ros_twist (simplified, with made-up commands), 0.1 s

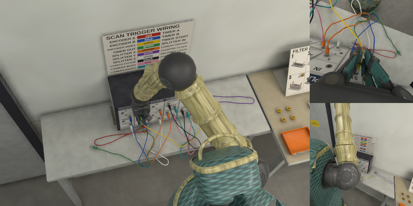R 610 -145 208, 1 0 -100, 42 91 0, 11. Base. Camera 11 340 1729, 36 -34 -87, -65 -76 3

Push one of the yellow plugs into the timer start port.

twist: {linear: {x: 0.021, y: -0.010, z: 0.001}, angular: {x: 0.00, y: 0.00, z: 0.00}}
gripper: {position: 0.000}
cmd_vel: {linear: {x: 0.000, y: 0.000}, angular: {z: 0.00}}
